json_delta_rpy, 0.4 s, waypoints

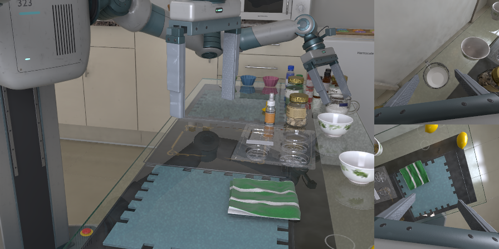R 656 -33 983, 0 0 -100, 0 -100 0, 128. L 596 735 813, 56 -10 -82, -17 -99 0, 109. Camera 1081 -575 1189, -61 71 -34, 76 65 1

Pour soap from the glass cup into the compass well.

{"right": {"position": {"x": -0.1, "y": -0.2, "z": 0.2}, "rotation": {"roll": 0.1, "pitch": -0.1, "yaw": 0.0}}, "left": {"position": {"x": 7.0, "y": -1.8, "z": -10.7}, "rotation": {"roll": 0.1, "pitch": -0.1, "yaw": 0.1}}}
